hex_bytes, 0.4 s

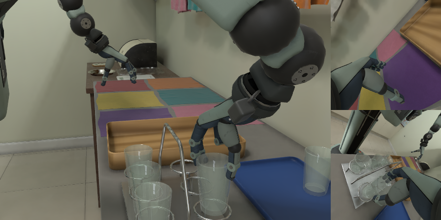R 76 221 434, 0 100 0, -62 0 78, 47, tips 12 9 105, 20 69 106, 5 69 105, -8 36 47. L -147 204 971, 0 100 0, -91 0 -40, 81, tips 13 10 103, 18 -89 104, 3 -89 105, -11 -90 102. Base. Camera 342, 0 29 96, 100 0 0

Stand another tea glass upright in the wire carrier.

7FF80588080080080098B800800800800800800800800800800800800800800800800800800000800800800800800800800800800800800800800800800
